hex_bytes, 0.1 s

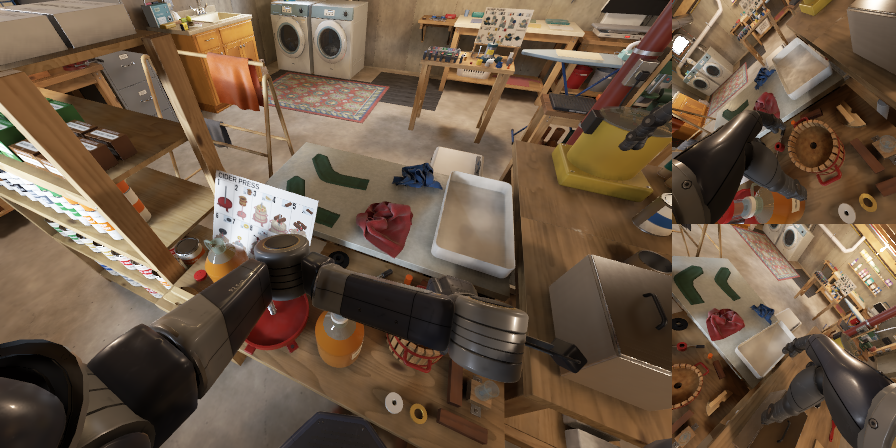R 432 191 285, 0 100 0, 8 0 100, 95, tips 15 -9 124, 23 100 126, 6 103 125, -10 40 66, -21 39 60. L 211 481 195, 0 100 0, -35 0 -94, 95, tips 15 9 124, 24 -100 126, 6 -103 125, -10 -40 67, -21 -39 59. Base. Camera 1572, 0 74 68, 100 0 0

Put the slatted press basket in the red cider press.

84C81B8C38058026B63D280284C80A7FF7E78008007D88018008008008008008008017F69208008008003D48027B480A807818800800828801800800800800800800800800800
